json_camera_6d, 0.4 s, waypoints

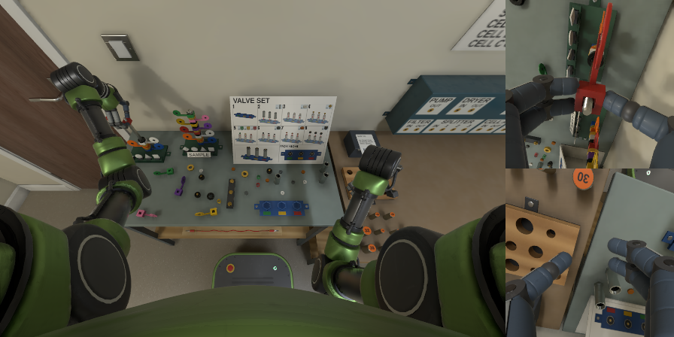R 389 70 694, 0 50 87, -92 33 -19, 38, tips 0 -28 145, 12 27 147, -12 27 147. L -507 -185 772, 5 57 82, -6 -82 57, 21, tips 0 19 129, 12 -18 130, -12 -20 130. Base. Head 0 60. Camera 1551, 0 -50 -87
{"right": {"position": [0.389, 0.070, 0.694], "rotation": [0.380, 0.801, -0.462, -0.925, 0.331, -0.186], "gripper": 0.038, "thumb": [0.000, -0.028, 0.145], "index": [0.012, 0.027, 0.147], "middle": [-0.012, 0.027, 0.147]}, "left": {"position": [-0.507, -0.185, 0.772], "rotation": [-0.997, 0.079, 0.003, -0.063, -0.816, 0.574], "gripper": 0.021, "thumb": [0.000, 0.019, 0.129], "index": [0.012, -0.018, 0.130], "middle": [-0.012, -0.020, 0.130]}, "base": [0.000, 0.000, 0.000], "head": [-0.001, 1.047]}

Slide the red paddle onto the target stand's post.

{"right": {"position": [0.389, 0.070, 0.694], "rotation": [0.380, 0.801, -0.463, -0.925, 0.332, -0.185], "gripper": 0.038, "thumb": [0.000, -0.028, 0.145], "index": [0.012, 0.027, 0.147], "middle": [-0.012, 0.027, 0.147]}, "left": {"position": [-0.503, -0.162, 0.813], "rotation": [-0.912, 0.260, 0.318, -0.037, -0.822, 0.568], "gripper": 0.006, "thumb": [0.000, 0.011, 0.124], "index": [0.012, -0.011, 0.127], "middle": [-0.012, -0.013, 0.127]}, "base": [0.000, 0.000, -0.001], "head": [-0.001, 1.047]}
